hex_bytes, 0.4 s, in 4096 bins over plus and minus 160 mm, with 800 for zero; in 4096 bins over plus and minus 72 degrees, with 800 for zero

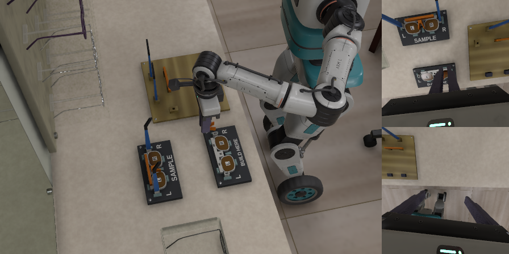R 49 1055 1400, 0 100 0, -9 0 100, 128. L 32 1205 830, -1 100 1, -21 -1 98, 13. Base. Camera 1302, 0 83 56, 100 1 0

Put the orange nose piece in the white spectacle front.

8008008008008008000006B9592A178028037F9EBF800800800
